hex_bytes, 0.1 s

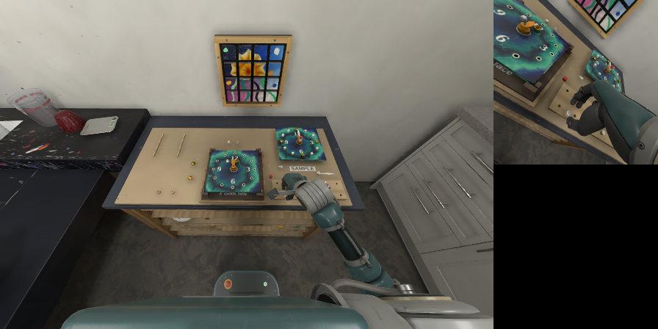R 156 587 291, 0 100 0, -1 0 100, 26, tips 15 27 124, 23 68 125, 6 69 125, -10 40 66, -22 39 60. Base. Head 0 54. Camera 1454, 0 81 59, 100 0 0

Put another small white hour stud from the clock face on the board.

8007FF8058027F4807B767F97CA80E80081E80B80080080080480081680B7FF80D800800800800800
